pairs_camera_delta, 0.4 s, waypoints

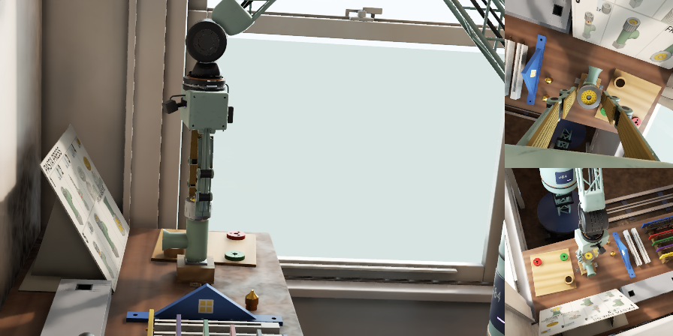R -114 67 1794, -6 97 24, -23 -25 94, 67. Camera 674, 7 -97 -24

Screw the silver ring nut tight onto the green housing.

position x=+0 y=+0 z=+0 rotation rx=+1.1 ry=-15.2 rz=-3.7 grip=+6
